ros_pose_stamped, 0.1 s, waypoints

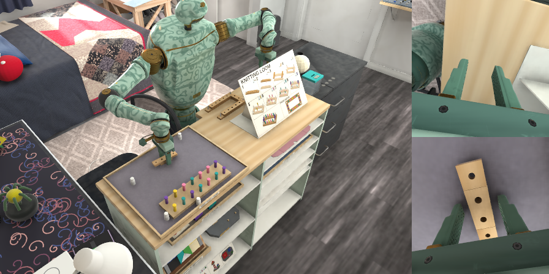R 476 -473 23, 0 0 -100, -99 10 0, 50. L 373 328 101, 0 0 -100, 100 0 0, 36. Base. Camera 1341 -1010 1050, -55 50 -67, 68 73 -2
right_pose: {position: {x: 0.4760, y: -0.4734, z: 0.0227}, orientation: {x: -0.670, y: 0.742, z: -0.001, w: 0.000}}
right_gripper: {position: 0.0500}
left_pose: {position: {x: 0.3727, y: 0.3285, z: 0.1010}, orientation: {x: -0.706, y: -0.709, z: 0.000, w: 0.002}}
left_gripper: {position: 0.0360}
base: {forward: 0.0000, left: 0.0000, turn_left: 0.000}

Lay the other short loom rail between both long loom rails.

right_pose: {position: {x: 0.4758, y: -0.4738, z: 0.0228}, orientation: {x: -0.675, y: 0.738, z: -0.002, w: 0.003}}
right_gripper: {position: 0.0160}
left_pose: {position: {x: 0.3726, y: 0.3287, z: 0.1006}, orientation: {x: -0.706, y: -0.709, z: -0.001, w: 0.004}}
base: {forward: 0.0002, left: -0.0002, turn_left: 0.000}
